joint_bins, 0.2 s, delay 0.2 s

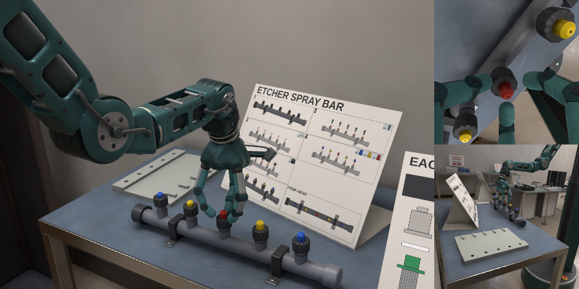R joints -23 24 67 6 -67 165, 491 174 102, -20 -15 -97, -78 -57 25, 35, tips 0 -27 152, 25 15 153, -19 11 151. Torso joints 834. Base. Camera 120 -509 556, 44 82 -37, 87 -49 -6

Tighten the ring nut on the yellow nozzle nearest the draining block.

128 129 131 154 106 57 72 128 129 128 128 128 128 128 128 128 128 128 128 128
